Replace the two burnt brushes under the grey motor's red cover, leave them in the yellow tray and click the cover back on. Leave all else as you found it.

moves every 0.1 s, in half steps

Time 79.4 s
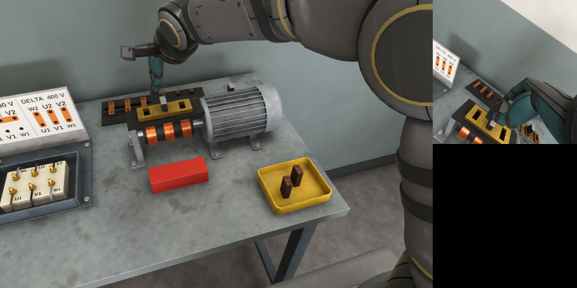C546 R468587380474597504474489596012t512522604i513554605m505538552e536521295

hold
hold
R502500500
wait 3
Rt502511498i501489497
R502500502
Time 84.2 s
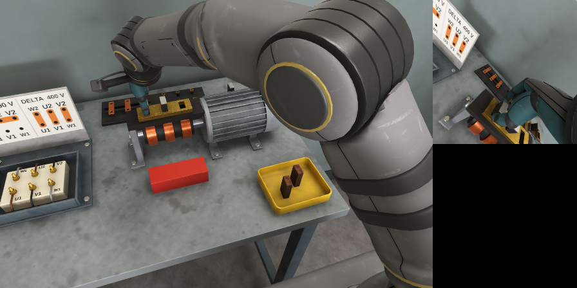C546 R460602381500600499471501596014t513520605i513556606m505538552e522532302

R502484502t500498500i500502500
R502470500t500498500i500503500
R504452502t500492500i500509500m500499504
R512442509t500492500i500509500m500498506
R534444532t500495500m500499507
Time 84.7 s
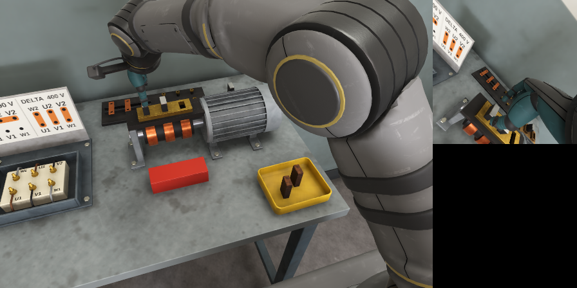C546 R461595381500600499471501596025t513513605i513565606m505536557e523530301

R561458556500502500500m500500505
R584476577m500500504
R597494588
R601506594502502500500
R604512596502504500500
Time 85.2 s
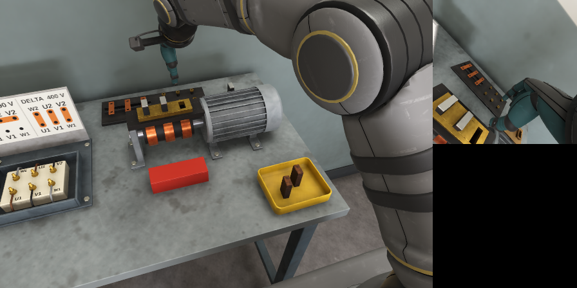C546 R477592397500600499472501596027t513512605i512566606m505536562e529530307

R604516596
R604520596
R604522596
R603526594500504500500
R601534592
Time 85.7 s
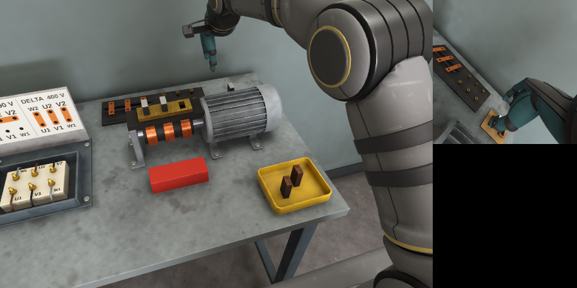C546 R497596416500600499474501597027t513512605i512566606m505536562e535536318

R595544586502504500500
R578564569
R555580549
R530580528
R513566513
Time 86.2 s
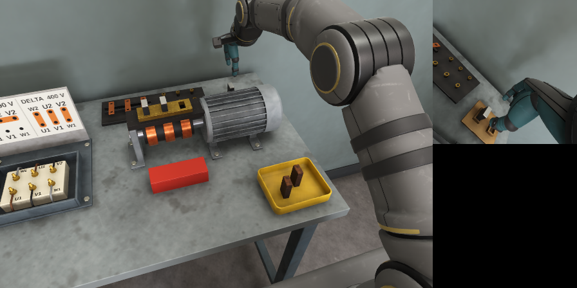C546 R510609427500600500475500597027t513512605i512566606m505536562e540546328

R506542504
hold
hold
hold
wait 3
R500498498
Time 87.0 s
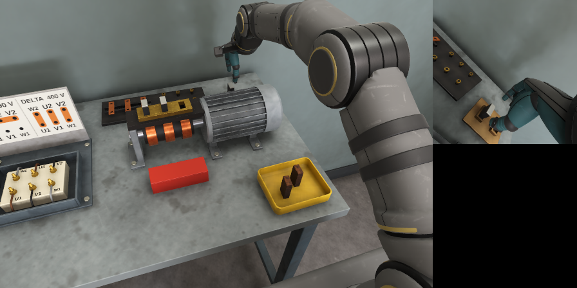C546 R510613427500600500475500597027t513512605i512566606m505536562e540548329

hold
hold
hold
R498516508
R493534514500498502500
R493550514
